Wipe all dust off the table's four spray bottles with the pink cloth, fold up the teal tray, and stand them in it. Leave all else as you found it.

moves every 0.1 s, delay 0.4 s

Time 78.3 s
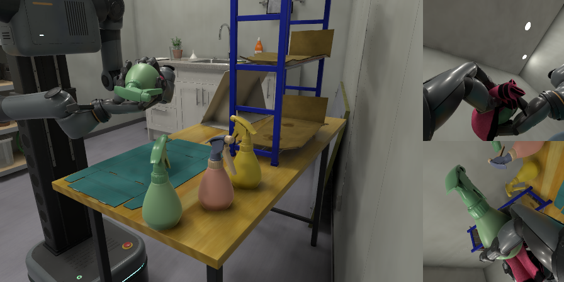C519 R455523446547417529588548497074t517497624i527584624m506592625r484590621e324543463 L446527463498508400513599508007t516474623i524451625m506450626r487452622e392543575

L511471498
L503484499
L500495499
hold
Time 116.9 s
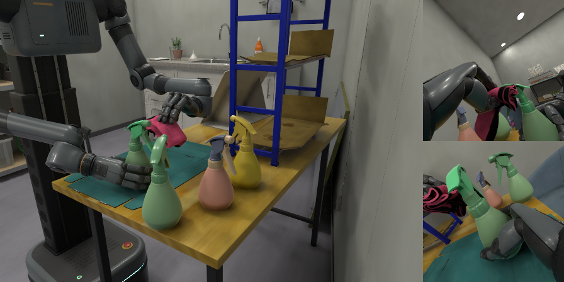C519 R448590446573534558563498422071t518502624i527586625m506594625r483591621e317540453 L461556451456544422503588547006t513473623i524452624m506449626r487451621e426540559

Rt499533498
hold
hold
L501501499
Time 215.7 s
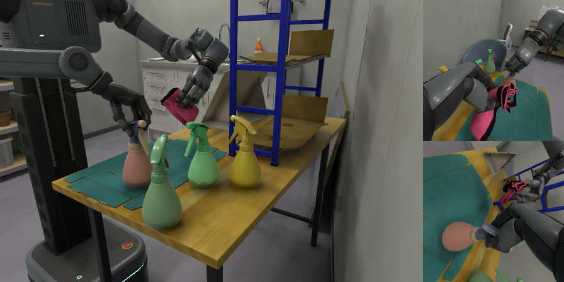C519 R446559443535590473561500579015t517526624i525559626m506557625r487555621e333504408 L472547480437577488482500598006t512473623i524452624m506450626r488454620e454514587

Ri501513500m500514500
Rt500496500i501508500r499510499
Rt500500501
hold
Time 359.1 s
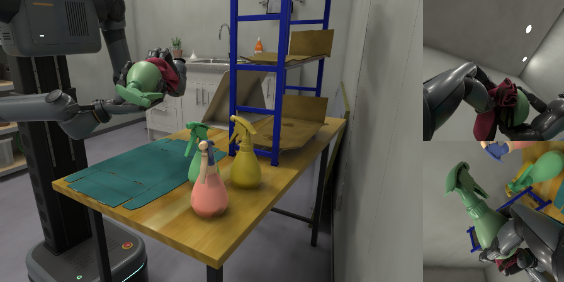C519 R455523447547417529588548497078t518497624i527588625m506594625r483591621e322542455 L452517464495507400514599507005t512472623i524451624m506448627r488455619e401543578

L521530499
L530513498
L530494497
L523475497
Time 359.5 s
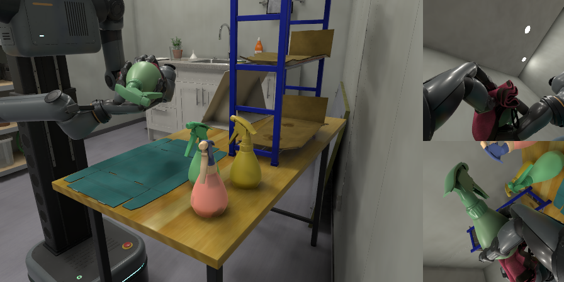C519 R455523447547417529588548497078t518497624i527588625m506594625r483591621e322542455 L444526464495507400514599506005t512472623i524451624m506448627r488455619e394543578

L509465497
L493462497
L479470498
L470486500
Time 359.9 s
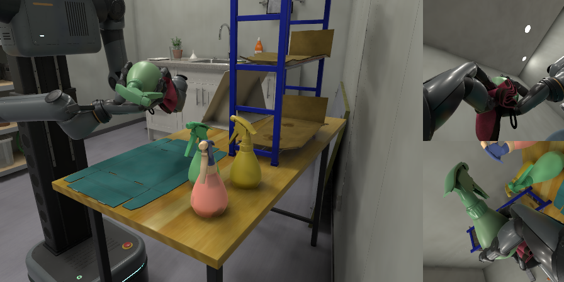C519 R455523447547417529588548497078t518497624i527588625m506594625r483591621e323542454 L456530464495507400514599506005t512472623i524451624m506449627r488455619e403544573

L470506501
L478525501
L492536501
L508539500
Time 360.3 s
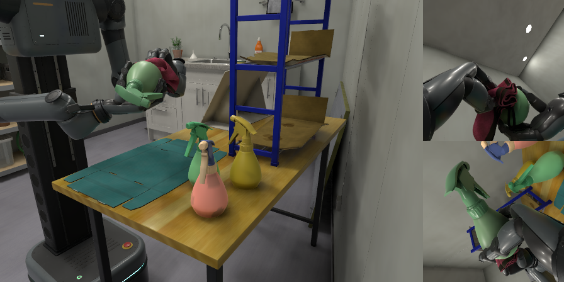C519 R455523447547417529588548497078t518497624i527588625m506594625r483591621e322542455 L453518463495507400514599507005t512472623i524451624m506448627r488455619e402544575

L521530499
L530513498
L530494497
L522475496
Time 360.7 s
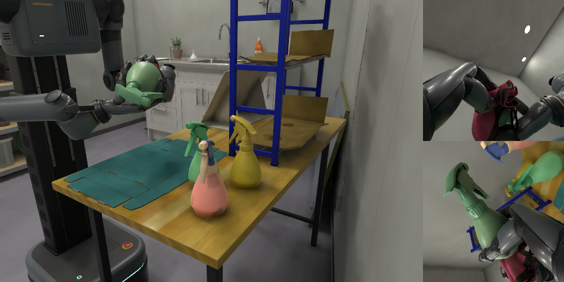C519 R455523446547417529588548497078t518497624i527588625m506594625r483591621e322542454 L445528464495507400514599506006t512472623i524451624m506448627r488455619e393544575

L509464497
L493462497
L479470498
L470486500
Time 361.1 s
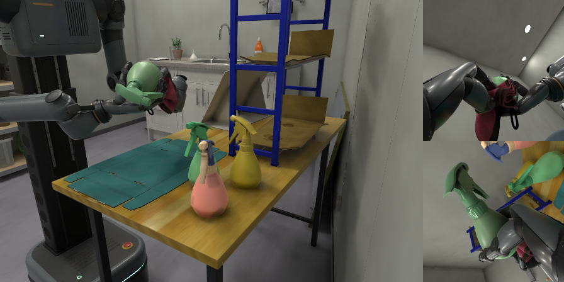C519 R455523446547417529588548497078t518497624i527588625m506594625r483591621e323542454 L456530463495507400514599506005t512472623i524451624m506449627r488455619e402544571

L470506501
L478525501
L491536500
L508539500
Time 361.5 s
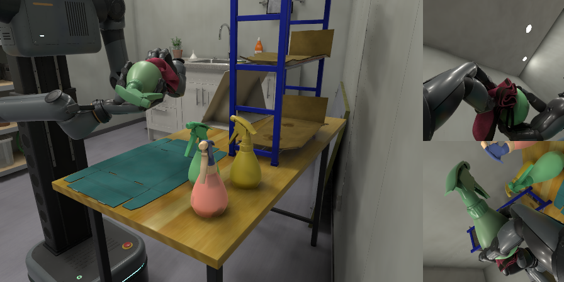C519 R455523446547417529588548497078t518497624i527588625m506594625r483591621e322542455 L452517463495507400514599507006t512472623i524451624m506448627r488455619e398544575

L521530499
L530513498
L530494497
L523475496
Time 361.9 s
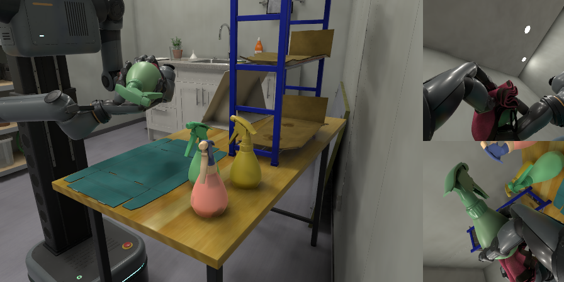C519 R455523446547417529588548497078t518497624i527588625m506594625r483591621e322542454 L445528464495507400514599506006t512472623i524451624m506448627r488455619e392544574

L513471497
L505482498
hold
hold
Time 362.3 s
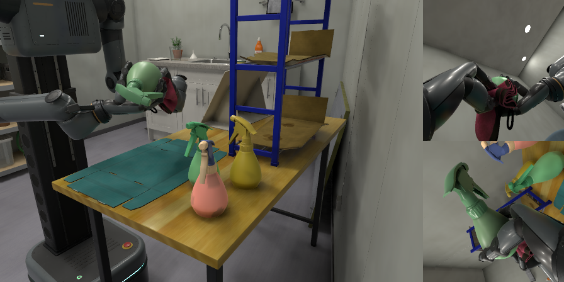C519 R455523446547417529588548497078t518497624i527588625m506594625r483591621e323542454 L456530463495507400514599506006t512472623i524451624m506449627r488455619e401545570

hold
hold
hold
hold
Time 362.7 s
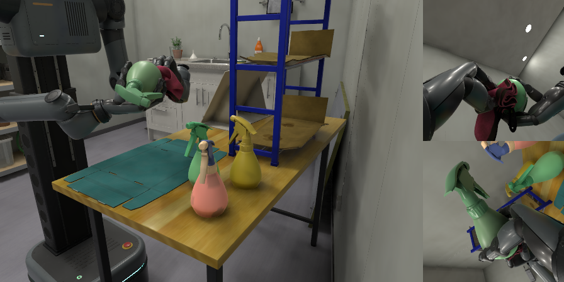C519 R455523446547417529588548497078t518497624i527588625m506594625r483591621e322542455 L458524463495507400514599507006t512472623i524451624m506448627r488455619e402544570

hold
hold
hold
hold
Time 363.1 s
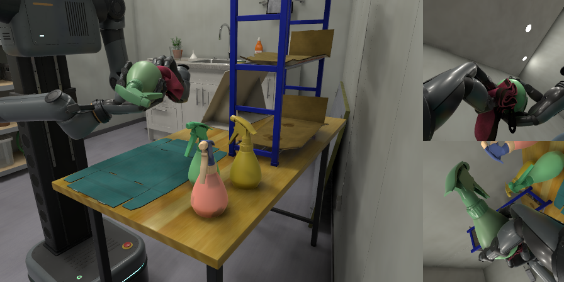C519 R455523446547417529588548497078t518497624i527588625m506594625r483591621e322542455 L458524463495507400514599507006t512472623i524451624m506448627r488455619e402544570

hold
hold
hold
hold
